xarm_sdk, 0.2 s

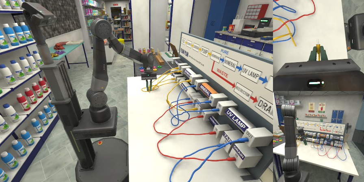R 435 59 143, -1 -36 -93, -100 6 -1, 12. Base. Camera 305 -789 635, 4 86 -51, 100 -7 -5
arm.set_servo_cartesian([435.1, 59.2, 142.8, -179.5, -21.2, -93.5])
arm.set_gripper_position(94)
base.move(0.0, 0.0, 0.0)

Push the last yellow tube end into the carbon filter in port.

arm.set_servo_cartesian([423.2, 97.0, 185.1, -179.9, -21.3, -81.1])
arm.set_gripper_position(2)
base.move(0.1, -0.1, 0.0)
